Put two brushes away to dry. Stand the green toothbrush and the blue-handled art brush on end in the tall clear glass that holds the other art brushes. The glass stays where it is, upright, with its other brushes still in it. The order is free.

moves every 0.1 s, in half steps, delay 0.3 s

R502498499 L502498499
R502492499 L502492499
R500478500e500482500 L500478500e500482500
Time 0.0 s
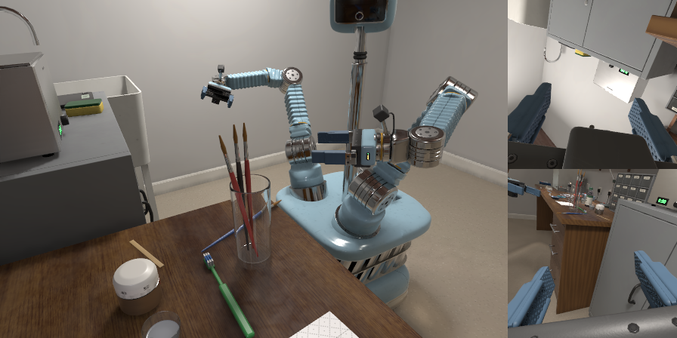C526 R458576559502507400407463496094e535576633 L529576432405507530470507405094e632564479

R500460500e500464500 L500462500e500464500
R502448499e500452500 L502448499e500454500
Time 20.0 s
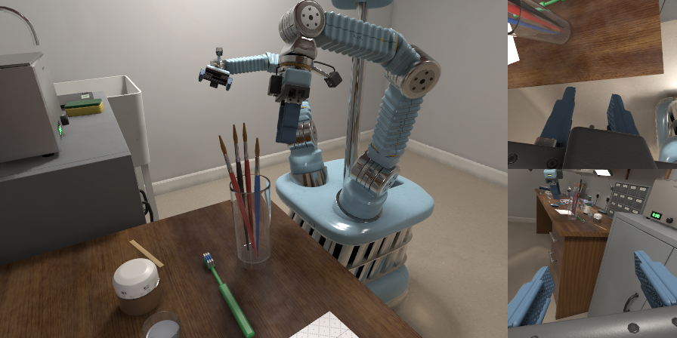C526 R458560559502507400407463496094e535559633 L508563405485590460495540592040e587539451

L474526505492522471500
L465526485492524471500
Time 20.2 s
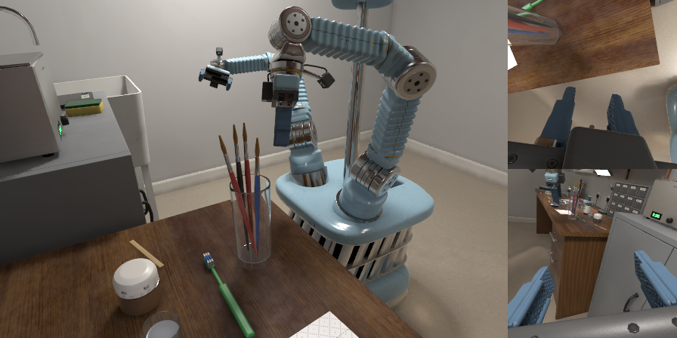C526 R458560559502507400407463496094e535559633 L506566408492590458506543590040e584539449

L460526469491524469500
L456526458492522471500e427532462
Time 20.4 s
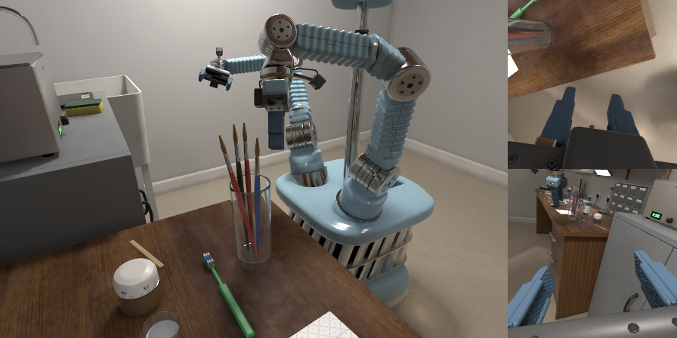C526 R458560559502507400407463496094e535559633 L503570410499589455521544587040e579541447

L452526451492522471500
L454524448492522471500
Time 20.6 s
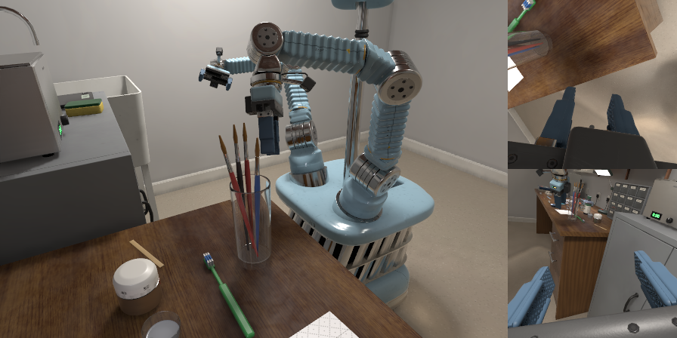C526 R458560559502507400407463496094e535559633 L500572408503588453530544584040e572543444

L452524451489524470500
L452522451490524472500
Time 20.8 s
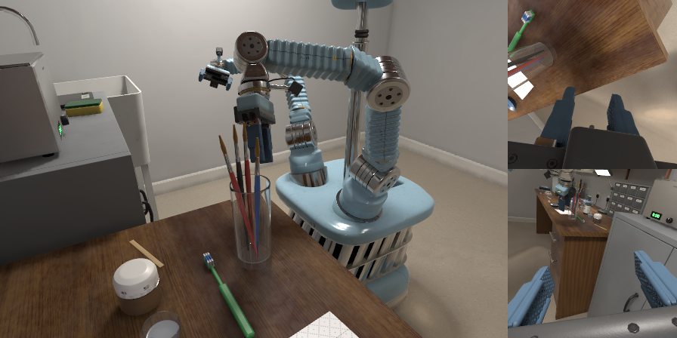C526 R458560559502507400407463496094e535559633 L495575404509586450542543580040e564547440

L451524447490524472500
L451524447490524472500
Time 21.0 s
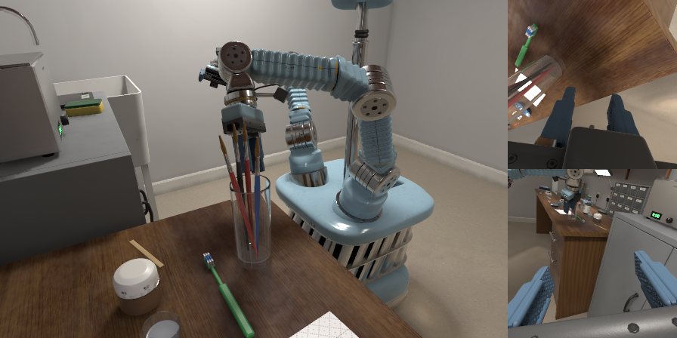C526 R458560559502507400407463496094e535559633 L490578399514583446552540575040e557550438

L452522449489524470500
L457520447490522472500
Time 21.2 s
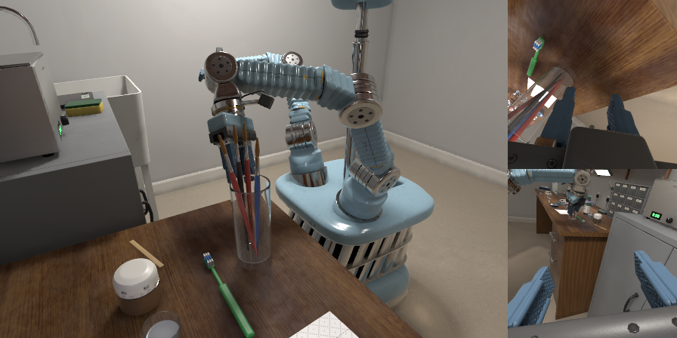C526 R458560559502507400407463496094e535559633 L483581392519579441565535568040e549555438

L463520440490522472500
L475518432491522474500
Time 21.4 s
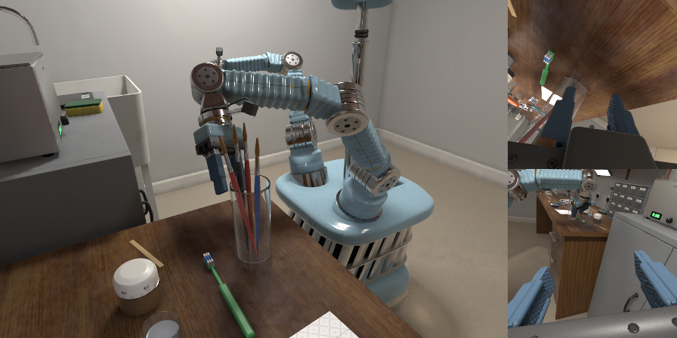C526 R458560559502507400407463496094e535559633 L479583388521576438572531562040e542559438

L486516428491522475500
L499512426491518480500
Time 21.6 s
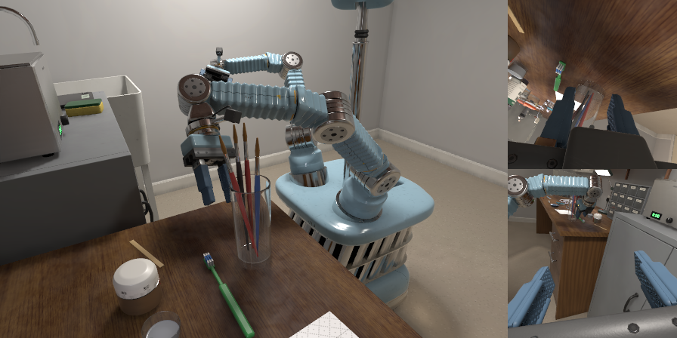C526 R458560559502507400407463496094e535559633 L475585383524571434579525556040e535564438

L504508433492516482500
L504504448494512487500
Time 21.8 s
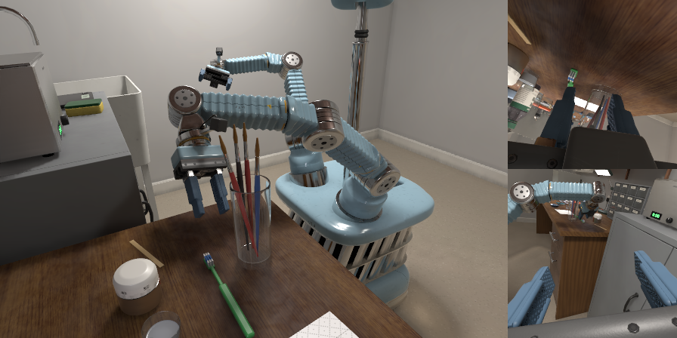C526 R458560559502507400407463496094e535559633 L472588376526567430585518549040e532568437

L505502465497508493500
L504500483497504497500
